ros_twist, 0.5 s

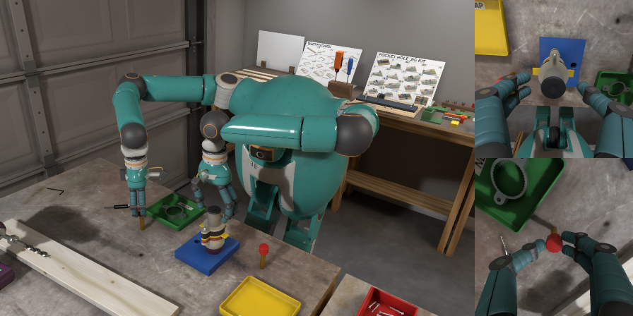R 488 -216 74, 0 0 -100, 74 67 0, 23, tips 0 -21 145, 12 19 147, -12 19 146. L 455 27 156, 0 0 -100, -1 -100 0, 69, tips 0 44 145, 12 -42 146, -12 -42 146. Base. Camera 1101 511 721, -75 -48 -45, -56 83 4

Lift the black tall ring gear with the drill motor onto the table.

right_twist: {linear: {x: -0.073, y: 0.027, z: 0.157}, angular: {x: 0.00, y: 0.00, z: 0.00}}
right_gripper: {position: 0.068}
right_thumb: {thumb_x: 0.000, thumb_y: -0.040, thumb_z: 0.002}
right_index: {index_x: 0.000, index_y: 0.042, index_z: 0.000}
right_middle: {middle_x: 0.000, middle_y: 0.042, middle_z: 0.002}
left_twist: {linear: {x: 0.000, y: 0.000, z: 0.000}, angular: {x: 0.00, y: 0.00, z: 0.00}}
left_gripper: {position: 0.069}
left_thumb: {thumb_x: 0.000, thumb_y: 0.000, thumb_z: 0.000}
left_index: {index_x: 0.000, index_y: 0.000, index_z: 0.000}
left_middle: {middle_x: 0.000, middle_y: 0.000, middle_z: 0.000}
cmd_vel: {linear: {x: 0.000, y: 0.000}, angular: {z: 0.000}}
